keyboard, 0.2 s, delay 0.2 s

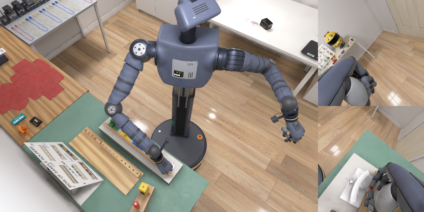R -11 1364 452, -16 97 20, 75 25 -61, 0, tips 18 35 106, 19 56 108, 6 44 68, -10 41 61, -21 40 55. L 623 1101 496, 0 100 0, -53 0 85, 0, tips 21 -44 80, 18 -47 124, 6 -44 74, -10 -40 66, -22 -38 60. Base. Camera 1444, -3 84 55, 100 3 0

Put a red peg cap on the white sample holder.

R> f2 s1
